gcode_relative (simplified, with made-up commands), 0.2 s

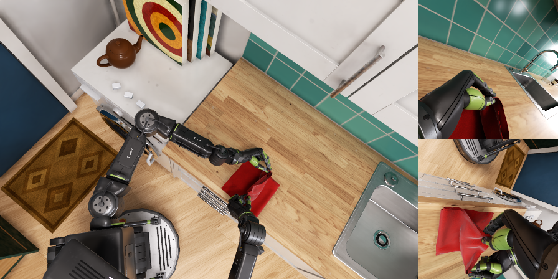R 544 185 1012, 60 59 -55, -75 16 -64, 0, tips 15 39 125, 23 50 125, 8 51 127, -10 43 56, -22 42 51. L 654 293 1012, 63 -66 -40, -73 -69 -1, 0, tips 16 -38 126, 24 -49 125, 8 -50 127, -10 -43 56, -22 -42 51. Camera 279 129 2083, 14 28 -95, 98 -14 10

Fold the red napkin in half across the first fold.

T1 G91 G1 X-10.1 Y10.1 Z-12.0 A-3.7 B-2.9 C3.6 S0.0
T2 G91 G1 X-9.6 Y9.8 Z-12.3 A0.6 B0.9 C0.0 S0.0
